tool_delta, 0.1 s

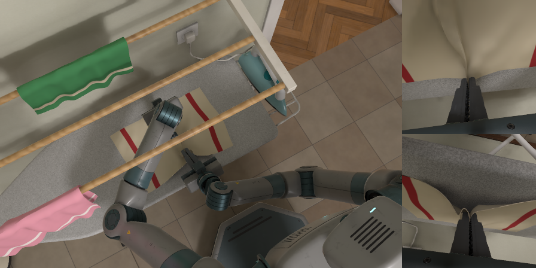R -49 1375 325, -41 63 66, -85 0 -52, 2. L -157 1374 488, -24 89 39, -85 0 -52, 3. Camera 2295, 0 96 28, 100 0 0

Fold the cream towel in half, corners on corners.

R469494473501497501498 L481492462500497501502
